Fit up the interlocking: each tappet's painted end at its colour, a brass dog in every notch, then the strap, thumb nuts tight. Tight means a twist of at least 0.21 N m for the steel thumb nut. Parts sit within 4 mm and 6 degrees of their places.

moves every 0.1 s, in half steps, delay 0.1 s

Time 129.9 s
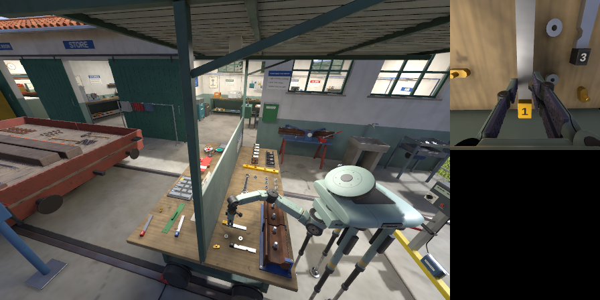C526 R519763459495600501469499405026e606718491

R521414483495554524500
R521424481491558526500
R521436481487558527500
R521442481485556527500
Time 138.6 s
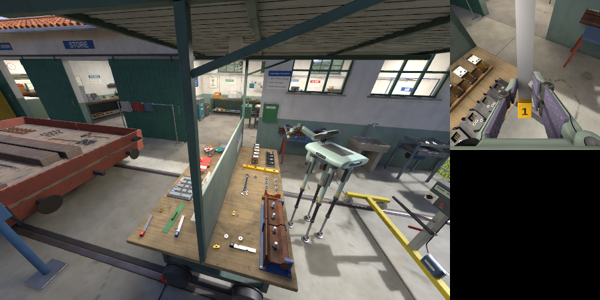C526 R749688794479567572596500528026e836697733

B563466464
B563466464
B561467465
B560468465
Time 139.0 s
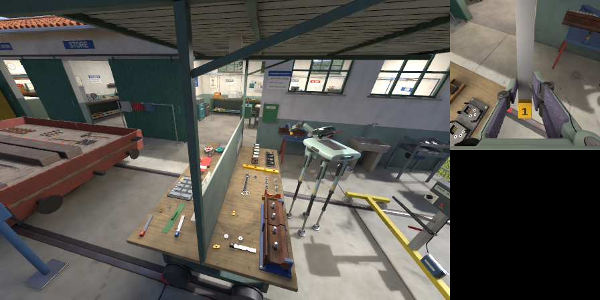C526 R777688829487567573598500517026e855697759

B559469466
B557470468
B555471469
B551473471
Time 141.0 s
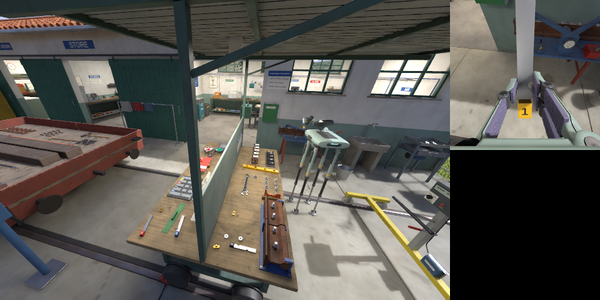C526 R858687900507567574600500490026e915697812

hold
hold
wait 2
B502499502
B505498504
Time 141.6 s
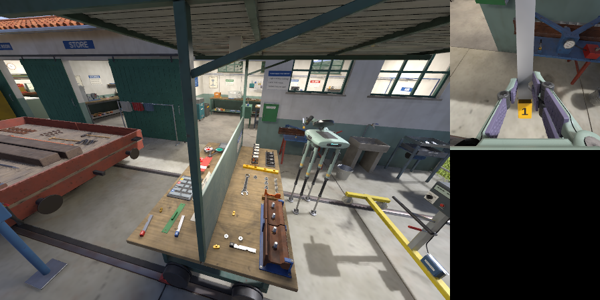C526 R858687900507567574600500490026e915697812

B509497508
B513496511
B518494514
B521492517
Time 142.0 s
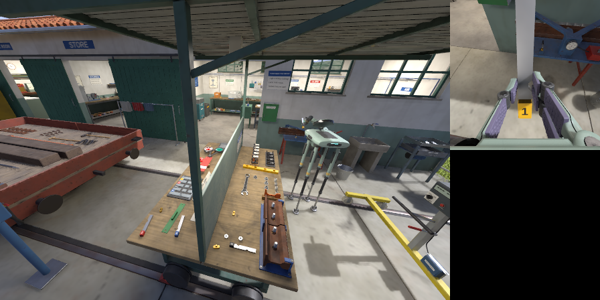C526 R855687905505566575600500493026e915697820

B525491520
B528490524
B531490526
B535489529
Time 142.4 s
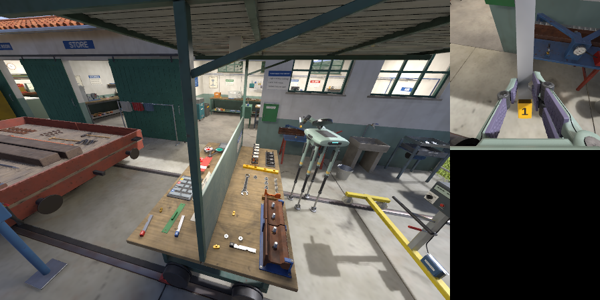C526 R848688917500567575600500499026e913697836

B539487531
B542486534
B545486537
B547485539
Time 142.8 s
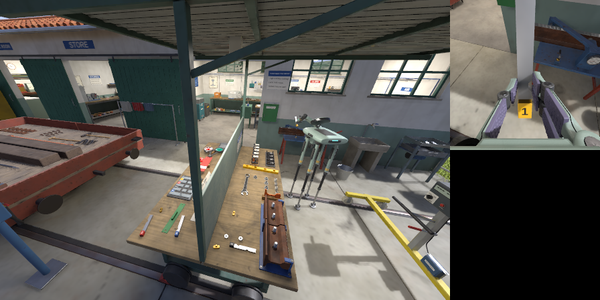C526 R836688934493567574600500509026e907697861

B550484542
B554483545
B557482546
B559481547
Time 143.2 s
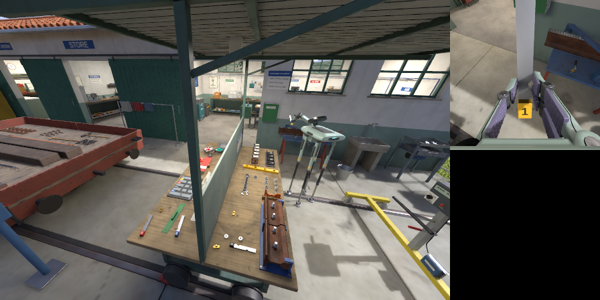C526 R816687953483567573597500522026e897697892

B560481549
B562481551
B565480553
B566480554
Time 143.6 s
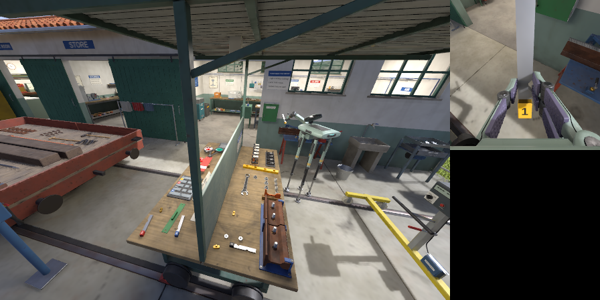C526 R791687973472567569593500537026e880697925

B567480555
B568479556
B570479557
B572478558
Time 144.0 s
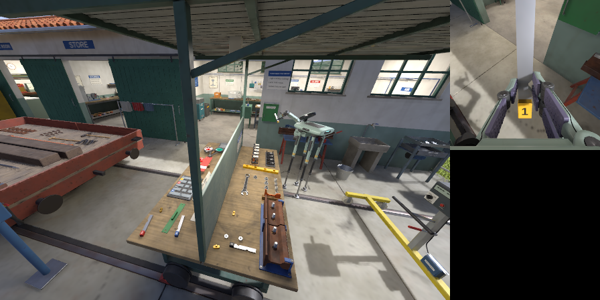C526 R760687990461566564585500552026e855697959

B571478558
B571478559
B573478560
B573478559
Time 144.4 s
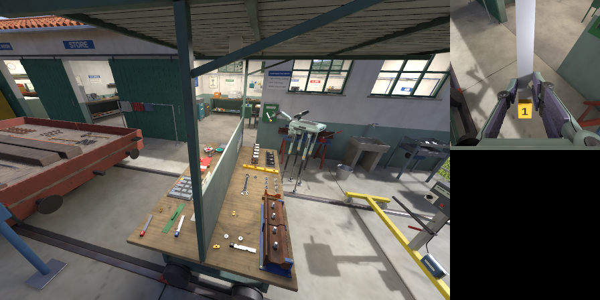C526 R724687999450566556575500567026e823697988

B572479558
B571479558
B572478559
B569479556
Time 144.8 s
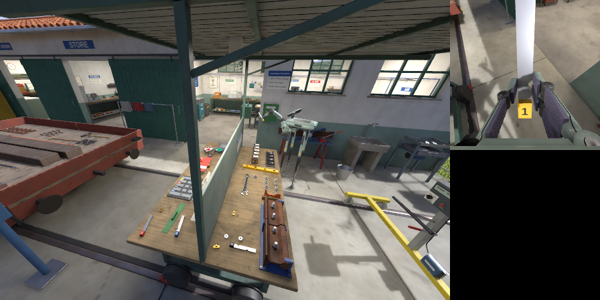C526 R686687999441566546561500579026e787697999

B567480555
B567480555
B565480553
B565480553
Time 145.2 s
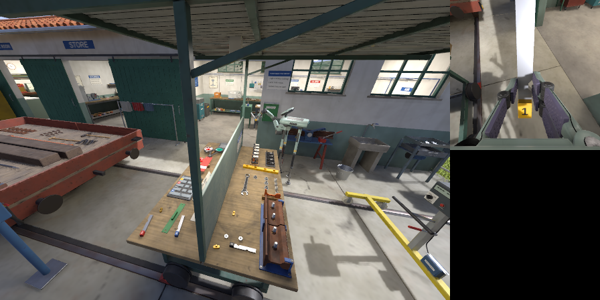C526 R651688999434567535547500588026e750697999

B563480552
B559481548
B558482547
B555483545
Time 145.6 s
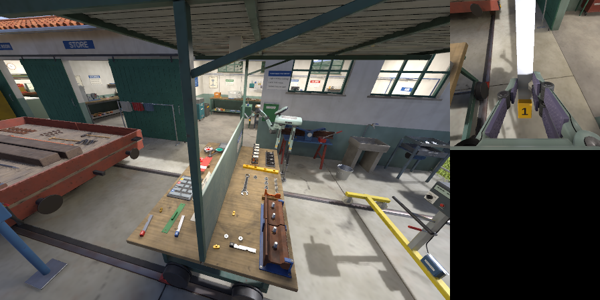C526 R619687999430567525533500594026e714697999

B553483544
B550484542
B547485538
B543486535
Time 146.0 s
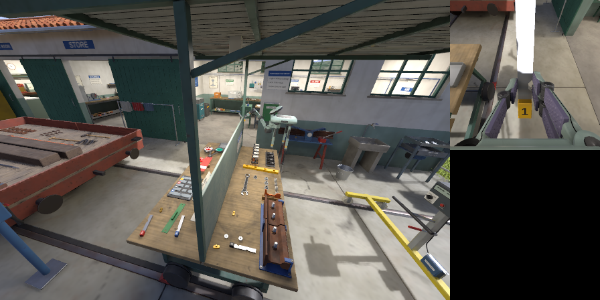C526 R593688993427567515521500598026e684697999

B540487533
B537488531
B533489528
B530489525
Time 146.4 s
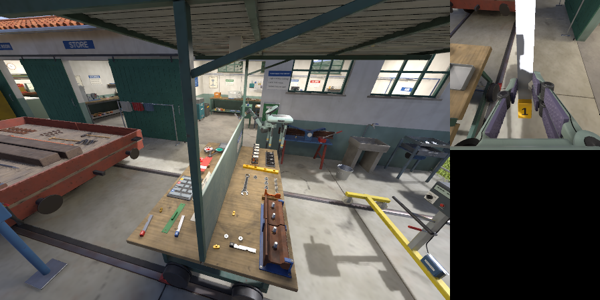C526 R574688983426567508511500599026e661697999

B527491522
B523492519
B519493515
B515495512
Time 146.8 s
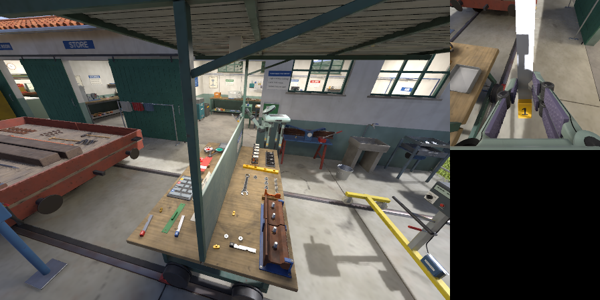C526 R562688976426567503504500600026e646697999

B511496509
B507497507
B504499504
B502499501
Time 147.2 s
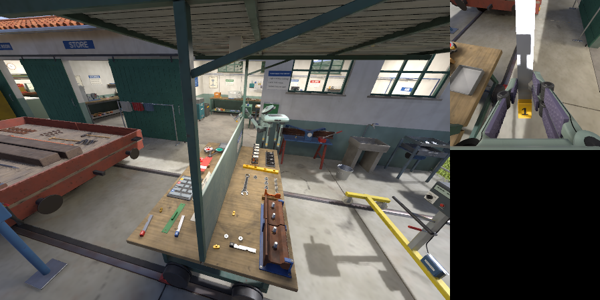C526 R558688974425567501502500600026e641697999

B503498500
B506496502
B509495503
B512493504
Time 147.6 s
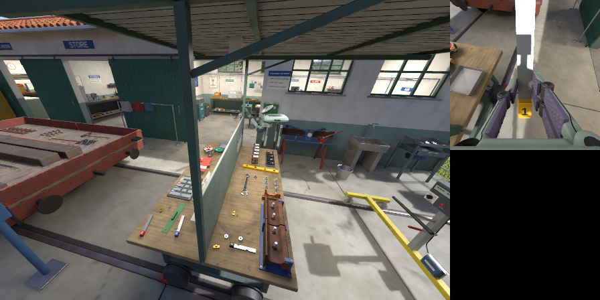C526 R556687974425566501501500600026e639697999

B516491505
B518489506
B521487507
B524485509
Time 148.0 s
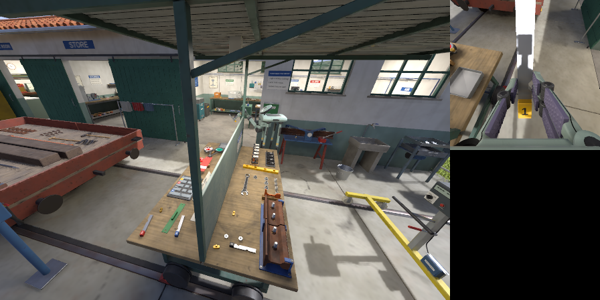C526 R549688975425567500500500600026e630697999

B527484510
B529483510
B532481510
B534479511
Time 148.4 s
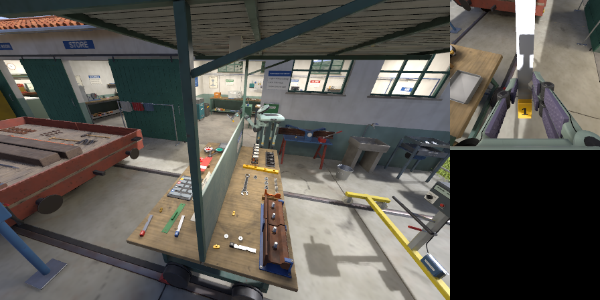C526 R537687977425567498497500600026e615697999

B537478513
B539477514
B542475514
B545473515
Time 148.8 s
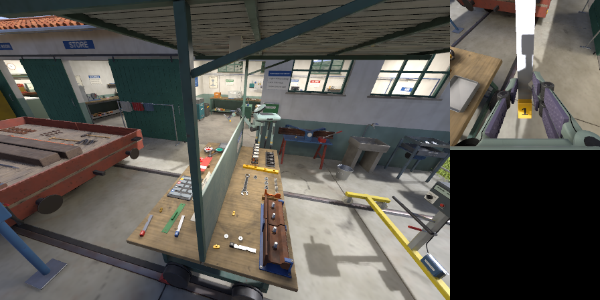C526 R520687979426567495493500600026e595697999

B547472516
B549471517
B551470517
B552470518
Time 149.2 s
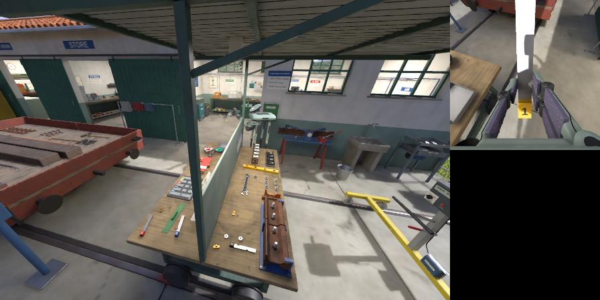C526 R499687981426567491488500599026e570697999

B554468519
B555467519
B557466519
B558466519
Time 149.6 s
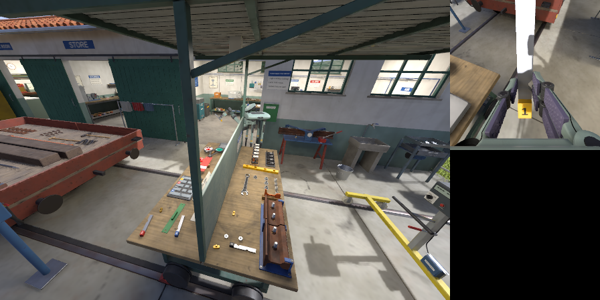C526 R475687982427567487482500598026e541697999

B560465520
B561464521
B562464521
B564463522
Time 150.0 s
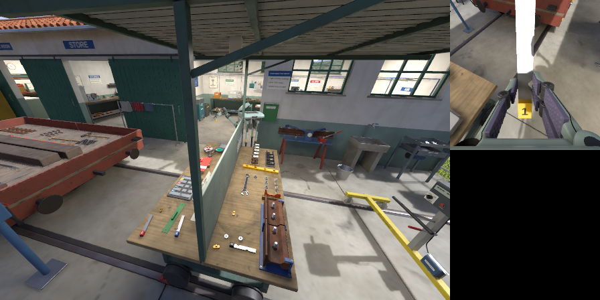C526 R449688981428567482476500597026e509697999

B565462522
B565462522
B566461522
B565462522
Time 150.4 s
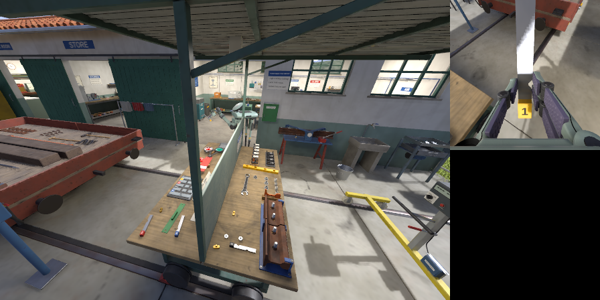C526 R420687978429567477470500595026e475697999

B565462522
B565462522
B565462522
B566461523
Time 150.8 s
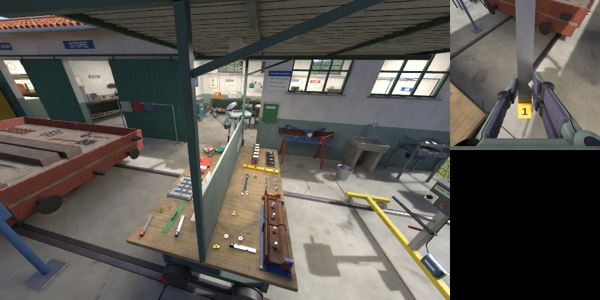C526 R392687974431567473463500593026e440697999

B564462522
B564463522
B564463522
B563463521
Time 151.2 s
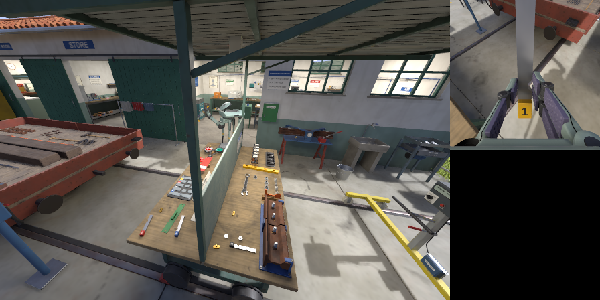C526 R364687967433566468457500590026e407697999

B563463521
B562464521
B559465520
B557466519
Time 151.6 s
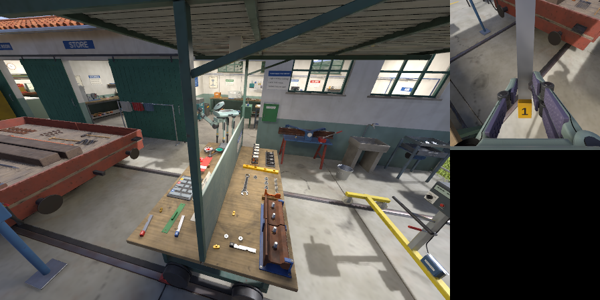C526 R338688959435567464451500587026e375697999

B557466519
B555468519
B553469518
B551470517
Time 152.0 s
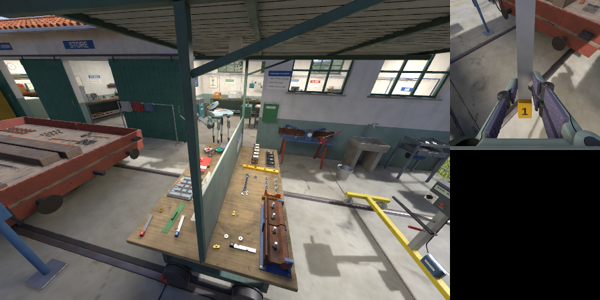C526 R314688950437567460446500584026e346697999

B549471517
B549471517
B546473516
B543475514
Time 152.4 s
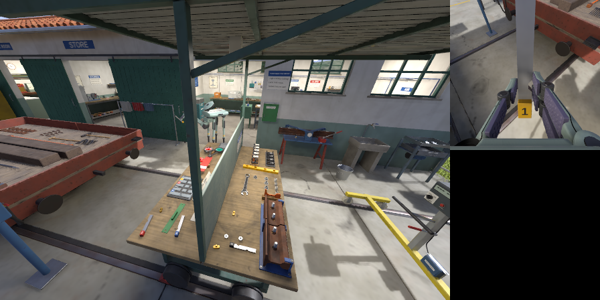C526 R295688941439567457442500582026e322697999

B541475514
B538477513
B535479512
B533480511
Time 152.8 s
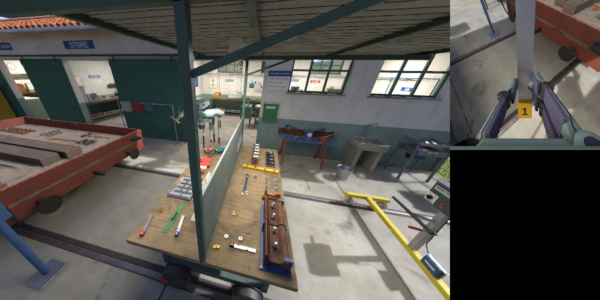C526 R279688934441567454439500579026e302697999

B531481511
B528483510
B525485508
B523487508
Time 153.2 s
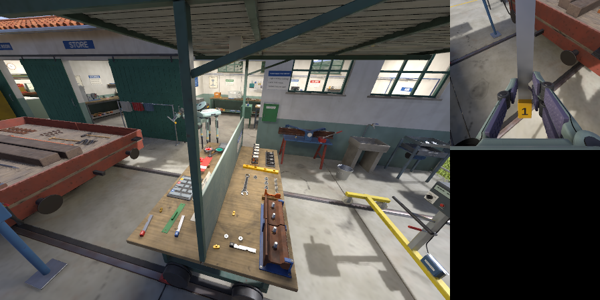C526 R267688927443567452436500577026e288697999

B520488507
B517490506
B513492504
B510494503
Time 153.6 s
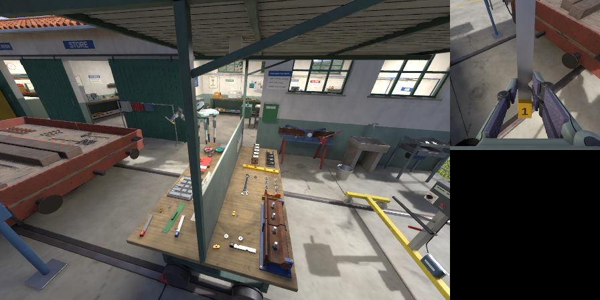C526 R260688923444567451435500576026e279697999

B507495503
B505497502
hold
B502500501
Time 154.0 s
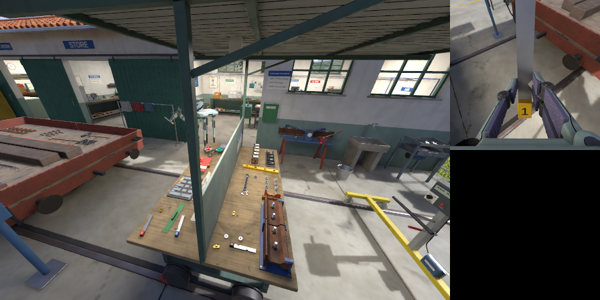C526 R257688922444567451434500575026e277697999

B505499502
B508498503
B512498504
B515498505
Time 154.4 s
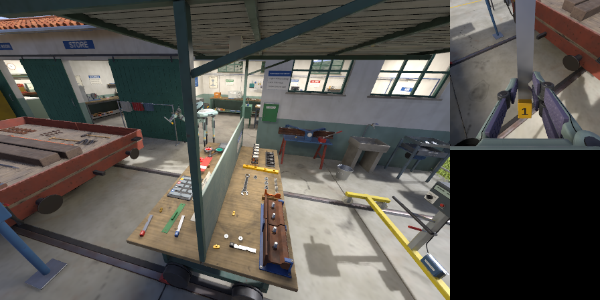C526 R256688920444567451434500575026e274697999

B519498507
B522497508
B525496509
B528496510
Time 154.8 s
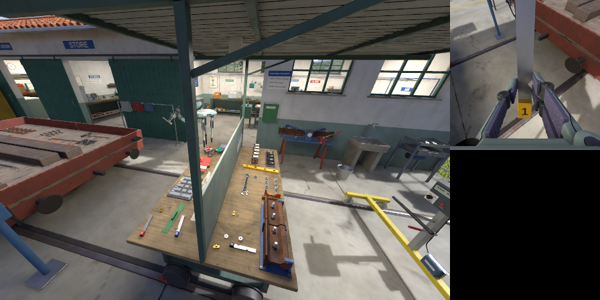C526 R252687912445567449432500573026e267697999

B531496512
B534496513
B537495514
B541495515
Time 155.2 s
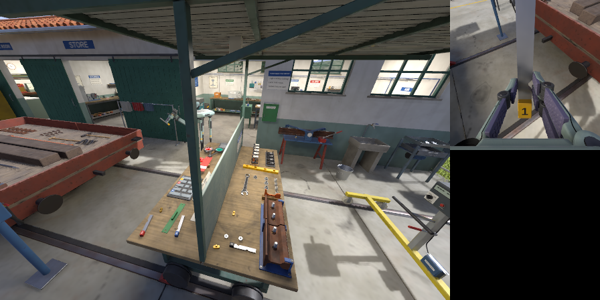C526 R245687899447567447429500571026e255697999

B543494516
B546494517
B548494518
B551494519
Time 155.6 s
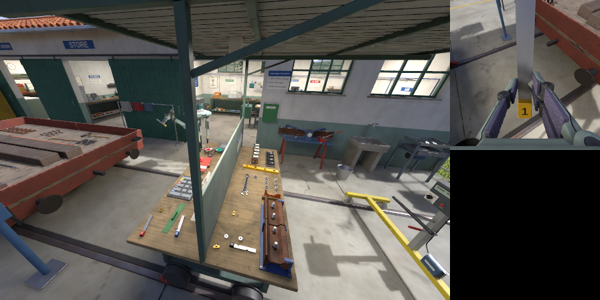C526 R236687880450566445426500567026e241697982

B553493520
B556493521
B559493522
B561492523
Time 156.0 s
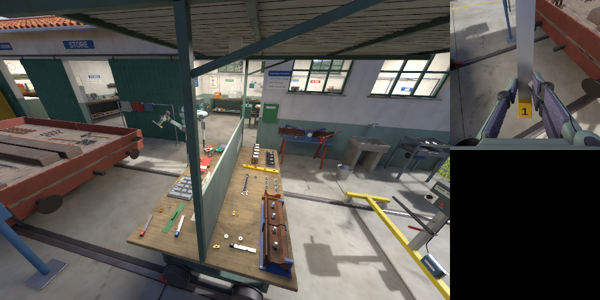C526 R226687857453566442422500563026e225697959

B562492523
B565492524
B567492524
B568492525
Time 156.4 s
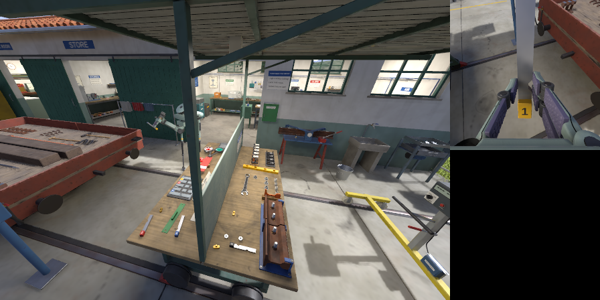C526 R217687829458566438418500557026e208697931

B569492526
B570492526
B570491526
B572491527
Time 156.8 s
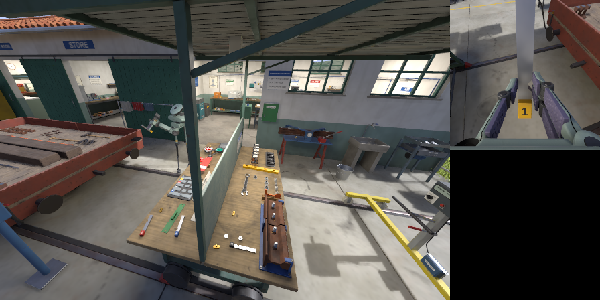C526 R209687798463567435413500550026e192697898

B575491528
B576491528
B575491527
B574491528
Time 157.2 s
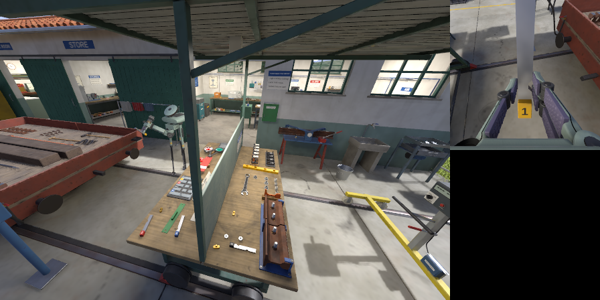C526 R203688764468567433410500543026e177697862

B575491528
B576491528
B577491528
B575491528
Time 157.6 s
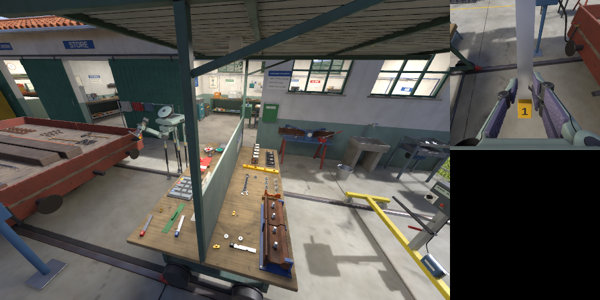C526 R200687730474567430406500535026e166697825

B574491528
B574491528
B574491527
B574491527
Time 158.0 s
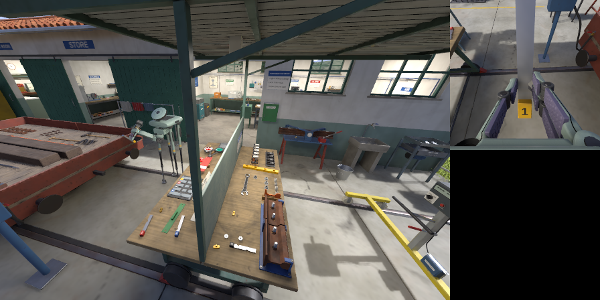C526 R200687696480567428404500527026e158697787

B571492526
B570492526
B570492526
B568492526
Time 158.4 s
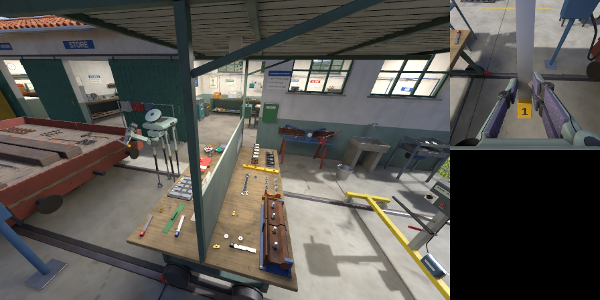C526 R203687663486566427402500519026e154697751

B566492525
B564492524
B562492523
B561492522
